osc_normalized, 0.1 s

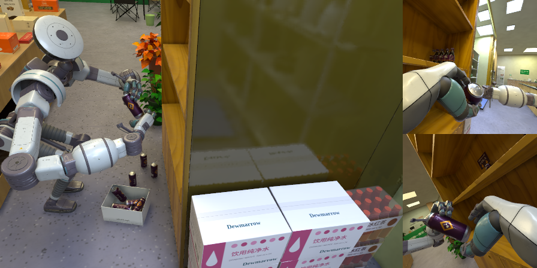R 634 -245 879, -35 88 -31, 81 45 38, 73, tips 21 11 153, 29 105 155, 5 104 154. L 576 -159 940, -11 -87 -49, -67 43 -61, 50, tips 21 -23 153, 31 -93 155, 6 -93 154. Base. Camera 804 -1531 1657, 11 82 -56, 99 -8 7

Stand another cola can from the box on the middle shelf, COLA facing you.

[0.005, -0.026, -0.087, -0.031, 0.018, -0.041, -0.23, 0.000, 0.000, 0.000, 0.000, 0.000, 0.000, 0.000, 0.000, 0.000, 0.021, 0.074, 0.068, 0.012, 0.036, 0.044, 0.41, 0.000, 0.000, 0.000, 0.000, 0.000, 0.000, 0.000, 0.000, 0.000, 0.000, 0.000, 0.000]
